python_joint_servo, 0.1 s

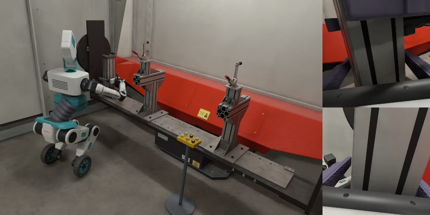R joints 58 29 -53 73 -40 48 -79, 604 17 223, 18 98 0, 98 -18 0, 128. L joints 52 29 -74 91 -54 -14 -69, 625 -57 132, 70 -72 2, -72 -70 0, 128. Torso joints 40. Base. Camera -1538 -1502 1043, 85 33 -41, 39 -92 7
right.servo_j([1.013, 0.515, -0.928, 1.271, -0.693, 0.844, -1.380])
right.gripper.move(0.128)
left.servo_j([0.907, 0.507, -1.297, 1.595, -0.943, -0.240, -1.204])
left.gripper.move(0.128)
torso.move(0.040)
base.move(0.000, 0.000, 0.000)

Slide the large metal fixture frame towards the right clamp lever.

right.servo_j([0.999, 0.530, -0.922, 1.345, -0.691, 0.847, -1.392])
left.servo_j([0.926, 0.505, -1.335, 1.650, -0.938, -0.249, -1.234])
